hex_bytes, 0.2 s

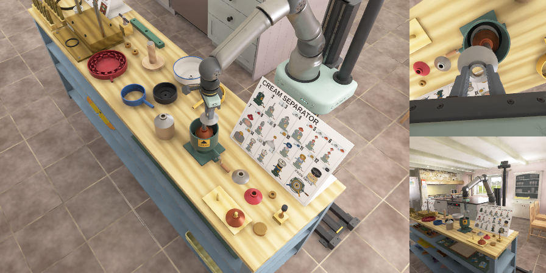R 19 984 862, 0 100 0, -31 0 95, 27. Base. Camera 2049, 0 80 60, 100 0 0

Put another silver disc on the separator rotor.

8808F284E800800800FFF800800800
